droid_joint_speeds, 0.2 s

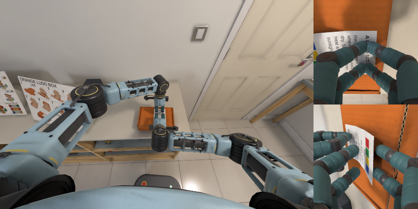R joints 44 20 -89 112 -6 -90 -93, 443 10 899, 77 3 -64, -64 -3 -77, 21, tips 19 -16 131, 19 21 131, -19 16 131, -19 -16 131. L joints 77 7 -96 62 82 -77 -122, 529 15 884, 0 0 -100, 100 4 0, 0, tips 18 7 129, 19 -3 129, -19 -5 130, -19 4 130. Torso joints 753. Base. Head 4 52. Camera 128 5 1446, 62 4 -79, 7 -100 0

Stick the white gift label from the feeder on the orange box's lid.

[0.00, 0.01, 0.00, 0.03, 0.00, -0.02, 0.00, 0.85, 0.000, 0.000, 0.000, 0.000, -0.019, 0.000, 0.000, 0.000, 0.000, 0.000, 0.000, 0.000, 0.00, 0.00, 0.00, -0.01, 0.00, 0.00, 0.00, 1.00, 0.000, 0.000, 0.000, 0.000, 0.000, 0.000, 0.000, 0.000, 0.000, 0.000, 0.000, 0.000, 0.000, 0.000, 0.000, 0.00, 0.00, 0.00]
